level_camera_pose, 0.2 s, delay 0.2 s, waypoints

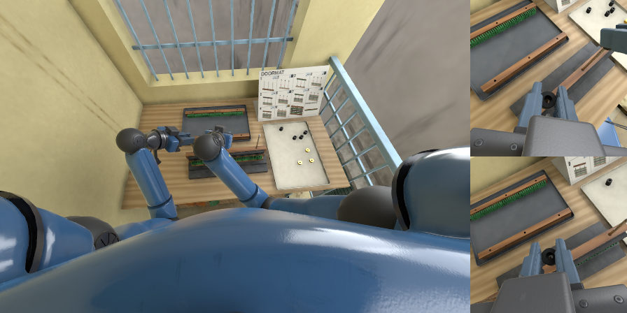R -42 545 372, 17 71 68, 97 0 -25, 21. L -191 548 355, 49 71 51, 72 0 -70, 20. Base. Camera 849, 0 90 44, 100 0 0
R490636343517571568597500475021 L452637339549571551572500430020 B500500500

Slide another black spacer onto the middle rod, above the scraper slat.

R490649343518571569597501474000 L452649339549571550572500430000
